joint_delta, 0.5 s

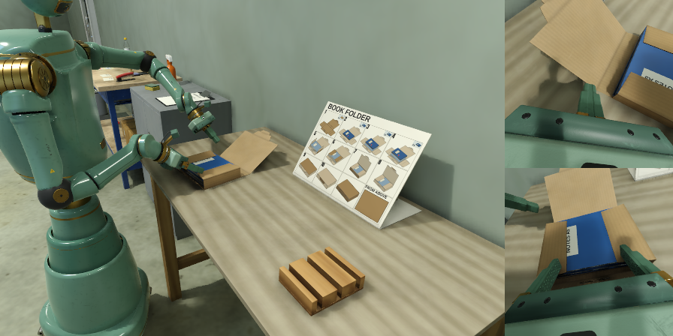R joints 6 15 -34 115 18 -62 -150, 458 -53 55, 73 38 -56, 46 -89 0, 110. L joints 84 43 -113 96 43 -29 -130, 565 157 67, 57 -40 -71, -69 -71 -15, 0. Torso joints 388. Base. Camera 482 -1236 592, 15 89 -43, 99 -17 -1

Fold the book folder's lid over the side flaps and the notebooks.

R501501501495508500501501 L377454571223368833458500 B500500500
